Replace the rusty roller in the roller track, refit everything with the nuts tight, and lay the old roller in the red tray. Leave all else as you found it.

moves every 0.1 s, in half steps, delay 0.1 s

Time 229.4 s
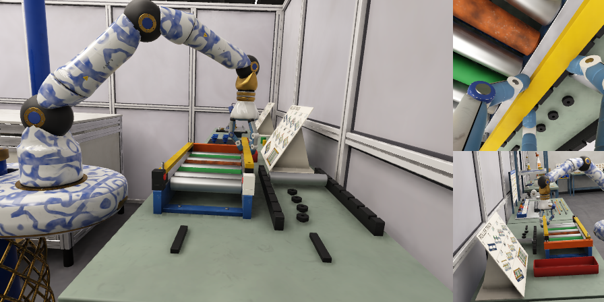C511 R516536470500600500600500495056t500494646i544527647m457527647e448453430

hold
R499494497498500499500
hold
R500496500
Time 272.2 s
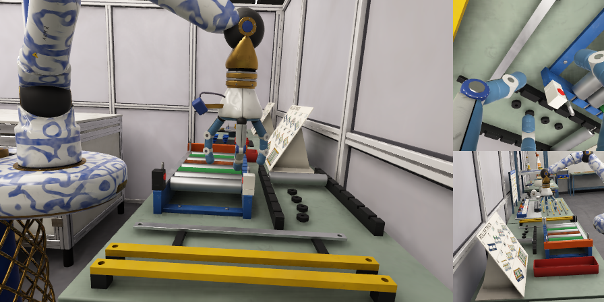C511 R506528389499600505492495600074t500489646i554531647m447531647e429441380

R454500602502450501500
R453502602502450501500
R451504601501450503500
R453504602501450503500
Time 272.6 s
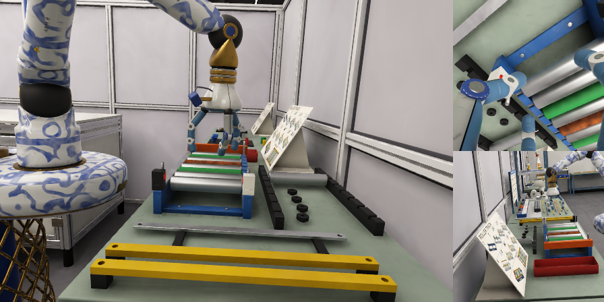C511 R496527410497600504456496590074t500489646i554531647m447531647e425434387

R453504600502450501500e504494517
R453504602502450501500
R454504602502450501500
R454504602502450501500
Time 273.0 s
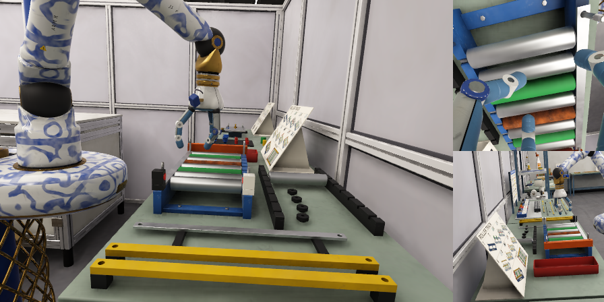C511 R485528432496600502426495567074t500489646i554531647m447531647e425432392

R453504602502450501500
R451504599502450501500
R455504596502452501500
R459502591502456501500
